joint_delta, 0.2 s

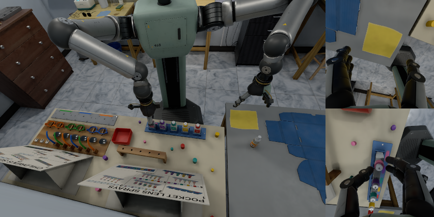R joints 119 23 -127 118 -56 13 -2, 452 -113 856, -1 0 -100, -100 -3 1, 28, tips 0 -24 145, 23 22 147, 0 22 147, -23 99 132. L joints 137 68 -141 121 -77 11 -131, 419 393 890, -1 0 -100, 4 -100 0, 126, tips 0 76 145, 23 -74 147, 0 -74 147, -23 -74 147. Torso joints 650. Base. Camera 916 24 1557, -60 -9 -79, 1 99 -12

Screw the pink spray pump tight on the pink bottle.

R507504495513506494206501t500500500i500500500m500500500r500502498 L500500500500500500500500 B500500500
